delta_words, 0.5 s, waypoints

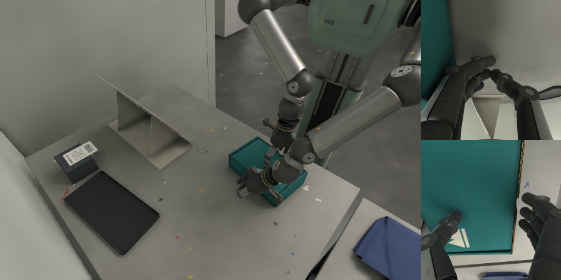R 233 694 592, -2 100 -1, 77 2 64, 90, tips 0 -55 144, 23 53 147, 0 53 147, -23 53 147. L 94 746 487, -46 84 29, -62 -7 -78, 0, tips 0 8 145, 23 -2 146, 0 -7 147, -23 -18 146. Base. Camera 1583, -2 71 71, 100 3 0

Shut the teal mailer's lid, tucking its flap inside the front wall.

R up 17 tipaway 1 tipright 1 close 13t500510501i500493500m500493500r500493500 L left 7 up 10 near 6 cw 5 open 10t500513500i500484501m500489500r500492500 B500500500
